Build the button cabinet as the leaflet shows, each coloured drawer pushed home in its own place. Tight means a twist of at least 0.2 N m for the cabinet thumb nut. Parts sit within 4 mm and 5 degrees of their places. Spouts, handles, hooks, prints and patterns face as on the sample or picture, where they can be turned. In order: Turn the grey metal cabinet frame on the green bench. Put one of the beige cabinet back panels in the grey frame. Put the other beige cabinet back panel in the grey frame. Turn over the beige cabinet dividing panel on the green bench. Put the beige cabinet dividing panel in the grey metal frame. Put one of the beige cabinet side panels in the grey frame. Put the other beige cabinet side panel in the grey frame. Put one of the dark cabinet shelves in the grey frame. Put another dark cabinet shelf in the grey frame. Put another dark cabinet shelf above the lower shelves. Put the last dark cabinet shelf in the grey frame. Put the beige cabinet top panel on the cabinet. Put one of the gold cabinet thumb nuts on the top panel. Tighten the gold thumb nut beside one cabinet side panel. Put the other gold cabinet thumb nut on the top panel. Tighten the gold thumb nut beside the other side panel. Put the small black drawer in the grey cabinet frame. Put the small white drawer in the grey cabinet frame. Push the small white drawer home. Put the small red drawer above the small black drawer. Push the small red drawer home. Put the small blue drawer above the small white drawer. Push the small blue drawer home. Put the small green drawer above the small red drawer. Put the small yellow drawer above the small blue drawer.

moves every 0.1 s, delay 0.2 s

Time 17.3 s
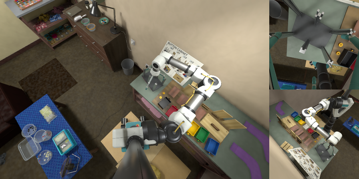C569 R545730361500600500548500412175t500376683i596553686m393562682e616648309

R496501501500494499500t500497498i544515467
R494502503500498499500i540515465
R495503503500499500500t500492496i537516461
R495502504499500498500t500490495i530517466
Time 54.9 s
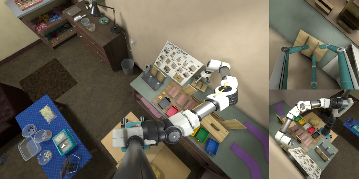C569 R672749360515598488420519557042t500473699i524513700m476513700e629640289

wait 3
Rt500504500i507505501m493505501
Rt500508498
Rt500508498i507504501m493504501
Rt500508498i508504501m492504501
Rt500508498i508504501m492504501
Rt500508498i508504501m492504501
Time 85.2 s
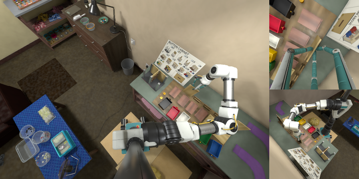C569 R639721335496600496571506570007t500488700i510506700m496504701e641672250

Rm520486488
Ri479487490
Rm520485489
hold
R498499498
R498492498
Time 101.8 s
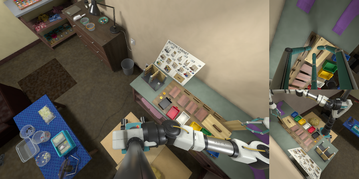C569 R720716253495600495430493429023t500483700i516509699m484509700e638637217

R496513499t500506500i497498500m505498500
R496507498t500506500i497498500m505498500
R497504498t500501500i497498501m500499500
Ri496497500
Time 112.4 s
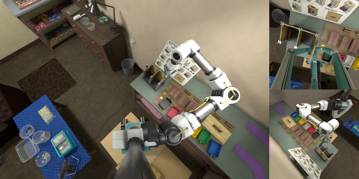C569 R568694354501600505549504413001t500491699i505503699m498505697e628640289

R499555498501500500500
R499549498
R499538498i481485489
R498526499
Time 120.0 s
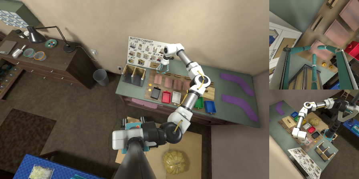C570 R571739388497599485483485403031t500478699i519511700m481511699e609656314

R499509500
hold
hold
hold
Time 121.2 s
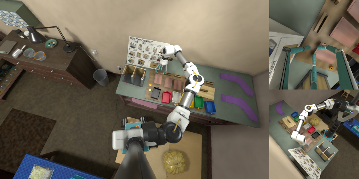C570 R571746392496599485476484404031t500478699i519511700m481512699e605660316

Rt500511498i513508500m486508500
Rt500511498i511506499m488507499
Rt500510498i511506499m489506499
Ri510506499m492505499
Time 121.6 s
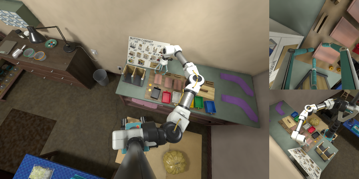C570 R571746392496599485476484404050t500496697i538522701m460523701e605660316

hold
hold
hold
R499505498
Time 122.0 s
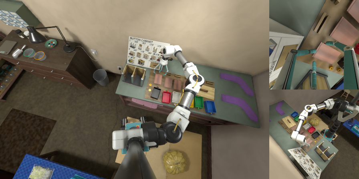C570 R571746392496599485476484404066t500503696i549529700m450529700e605660316

R498510497
R498515496e485509509
R498516496
R498513496
R498508495
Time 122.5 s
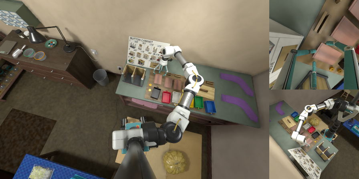C570 R571749391496599484476484404066t500503696i550529700m450529700e604661317

hold
R499502496
hold
hold
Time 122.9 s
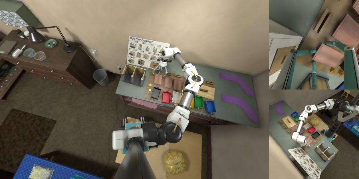C570 R571752391497599484476484404066t500503696i550529700m450529700e605661316

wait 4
R500499498
hold
hold
Ri491494500m509494500
hold
hold
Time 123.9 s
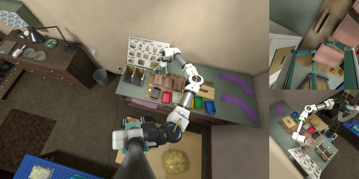C570 R571752390496599485476484404066t500503696i550529700m450529700e605661316

Ri492497499m508497499
Rt500501500i489496499m512496499
Rt500502499i486496498m515495498
Ri484496498m518494498
Rt500503498i482496498m518495498
Rt500503499i481497498m518497498
hold
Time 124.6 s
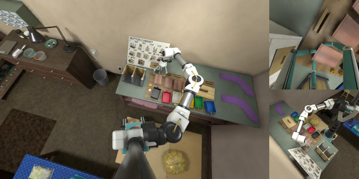C570 R571752391496599485476484404056t500503695i544524700m456524699e605661316

hold
R500496499
R499490499501499500500
R494477493502494501500
R486465484503487503500
R474456470505475505500
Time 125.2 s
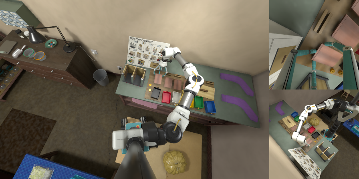C570 R571751391496599485476484404056t500504695i544525700m456524699e605661316

R464452458507466507500
R457450450509459507500
R454449446509456507500
R453449444510454506500
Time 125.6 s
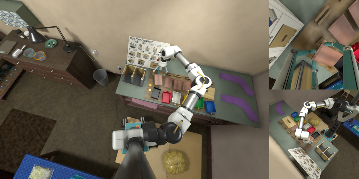C570 R563737382494599490504490401056t500504695i544525700m456524699e612655311

R453449445510454505500
R452452445511454504500e506486493
R451457445511454504500e500486498
R449466445511454503500
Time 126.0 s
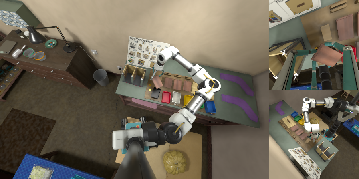C570 R548721366491600499552503415057t500504695i544525700m456524699e619650304

R447475444511454502500
R444487444512454500500
R441497445513454500500
R439507445513454499500e475500524
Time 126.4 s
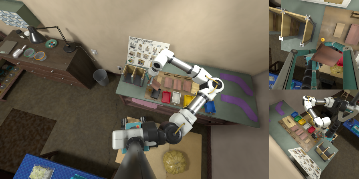C570 R531711350487599506587514452057t500504695i544525700m456524699e620646303

R438515445514454498500e467501529
R437520446514454497500e458501534
R437522449515454496500e451500536
R438524456515455495500
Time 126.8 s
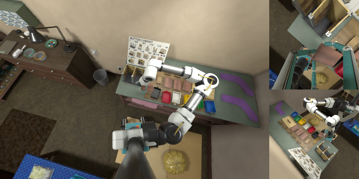C570 R512712334484598514599516503057t500504695i544525700m456524699e613644310

R439527464516455495500
R441531477516456494500
R444534491516456493500
R448536508517457492500
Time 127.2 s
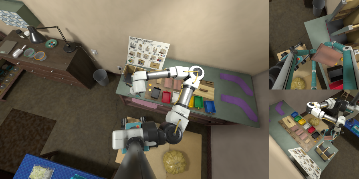C570 R493721322481596522585505552057t500504695i544525700m456524699e595644323

R453537520517459491500e460512515
R464534526514467493500e474511509
R477528526510476494500
R489519520506486497500
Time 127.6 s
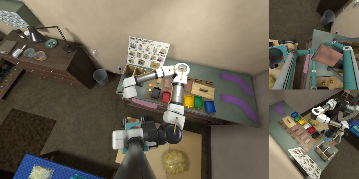C570 R477731325477593529553487584057t500504695i544525700m456524699e577646330

R496512513
hold
hold
hold
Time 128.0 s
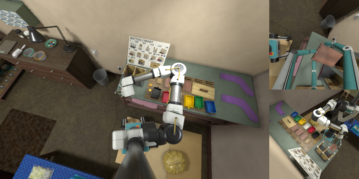C570 R473737331476592531538479590057t500504695i544525700m456524699e574648331

hold
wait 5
R501502503500499500500
R503504507
R505504513499499500500
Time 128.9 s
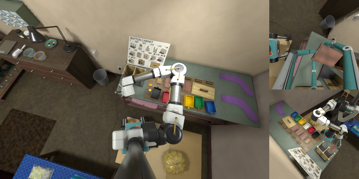C570 R473737332475592531537479590057t500504695i544525700m456524699e574648331

R505503516499499498500
R504504520497500492500
R503505522496500486500
R502506523494500481500
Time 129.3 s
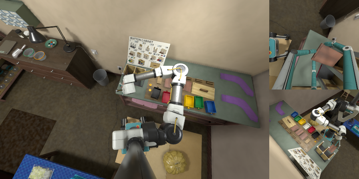C570 R475738336476592530536480591057t500504695i544525700m456524699e577649330

R502506525493500479500
R503505528494500481500
R505505531495500484500
R508505531497500489500
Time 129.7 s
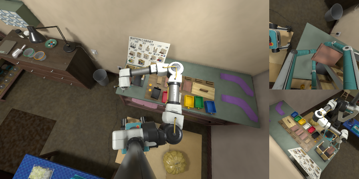C570 R477740344494597524532479592057t500504695i544525700m456524699e569647332

R509505530
R508505522
R505504515
hold
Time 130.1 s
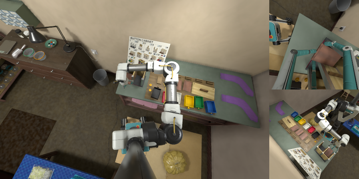C570 R481742354506598520530479593057t500504695i544525700m456524699e563647332

hold
hold
hold
hold
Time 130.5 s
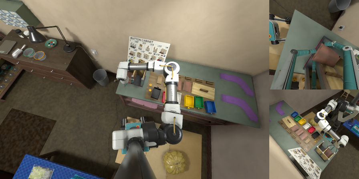C570 R482742357506598520530479593057t500504695i544525700m456524699e564647332

Rt500499500i510506500m490506500
Ri515509499m485509499
Rt500498501i516509499m484509499
Rt500500501i505502500m496502500
Ri494497501m506498501
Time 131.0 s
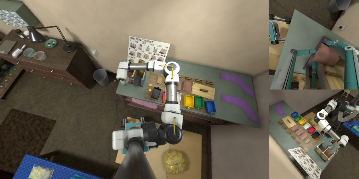C570 R482742357506598520530479593073t500503695i555531699m445531699e564647332

Rt500501499i486493501m514494501
Ri491495500m510495500
Ri498499500m502499500
Ri503502500m497502500
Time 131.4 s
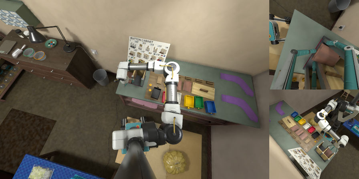C570 R482742357506598521530479593063t500503696i548528700m452528700e563647332

Ri503502500m496502500
hold
hold
R498500494
R496500490
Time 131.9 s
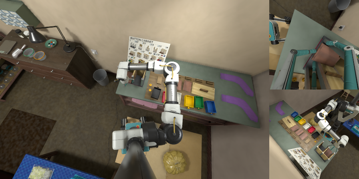C570 R482742357506598521530479593066t500503695i550529700m450529700e563647332

R495500485
R494500483499501500500
R495500485
R496500489
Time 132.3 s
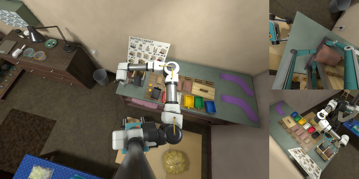C570 R481742354506598521530479593066t500503695i550529700m450529700e563647333

R497501493
hold
hold
hold
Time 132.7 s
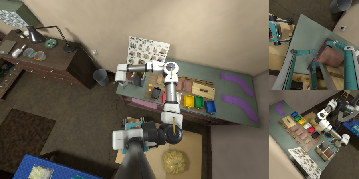C570 R480742351506598520530479593066t500503695i550529700m450529700e562647333

Ri489494500m511494500
Ri485491500m515492500
Rm513493500
hold
hold
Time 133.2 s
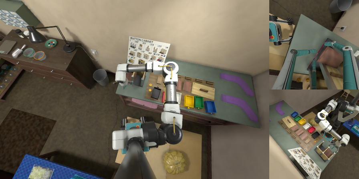C570 R480742351506598520530480593051t500503695i540523700m460524700e562647333

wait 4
R500500501
R501500504
R501500506
R501500507
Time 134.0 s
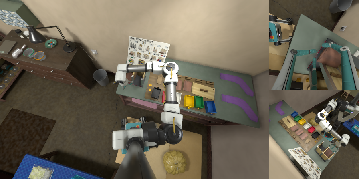C570 R480742351506598520530479593043t500503695i535520700m465520700e562647333

R501500506
R501500504
R501501502
hold
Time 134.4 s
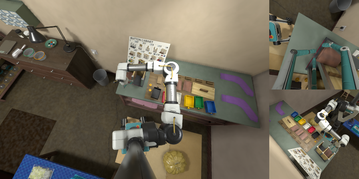C570 R481742353506598519530480593043t500503695i535520700m465520700e562647333

hold
hold
R499500499
hold
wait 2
